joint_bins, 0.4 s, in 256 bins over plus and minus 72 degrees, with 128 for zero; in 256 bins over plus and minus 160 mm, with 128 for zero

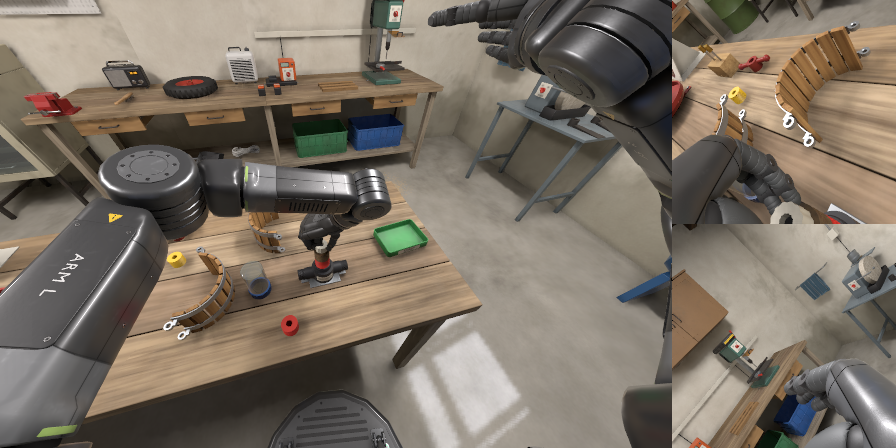R joints 99 53 -53 125 -147 92 -36, 512 -223 566, 87 48 -10, 49 -87 3, 96, tips 15 -12 123, 21 106 124, 4 106 125, -13 107 122, -28 104 102. L joints 99 0 -104 84 79 -109 150, 465 0 143, 1 0 -100, -37 -93 0, 23, tips 14 -27 124, 24 -64 125, 6 -65 125, -10 -43 56, -22 -42 51. Torso joints 274. Base. Head -4 42. Camera 103 -9 586, 70 -6 -71, -8 -100 0

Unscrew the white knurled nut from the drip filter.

128 128 128 128 128 128 128 255 128 128 128 128 128 128 128 128 128 128 128 128 128 128 128 128 127 128 126 129 126 130 20 128 131 129 128 127 129 128 127 129 128 128 128 128 128 128 128 128 128 128 128 128
